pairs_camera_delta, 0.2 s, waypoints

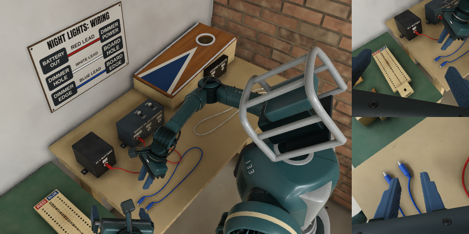R -111 226 1183, -36 77 52, -48 -63 61, 30. L -142 238 842, -32 -22 92, 92 15 35, 110. Base. Camera 1088, 0 -70 -71

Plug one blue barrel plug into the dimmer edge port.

R: position x=+25 y=+19 z=-9 rotation rx=+0.0 ry=-10.2 rz=-11.0 | base forward=+0 left=+0 turn_left=+0.0
